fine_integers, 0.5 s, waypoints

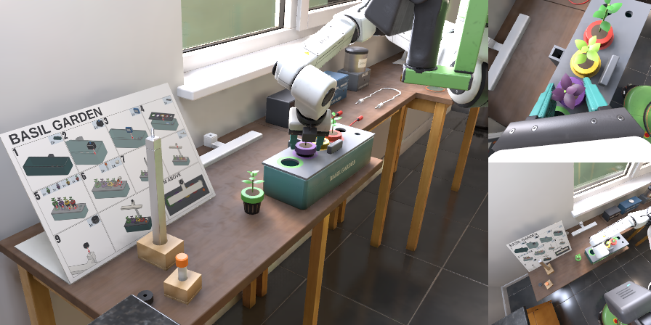R 687 -112 118, 18 -55 -82, -95 -31 0, 52. Base. Camera 423 976 604, 33 -83 -44, -93 -38 2
68725,-11173,11841,21827,-15896,6887,5248,0,0,0

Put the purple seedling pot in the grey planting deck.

68741,-11181,11005,21827,-15904,6882,6348,8,-18,3
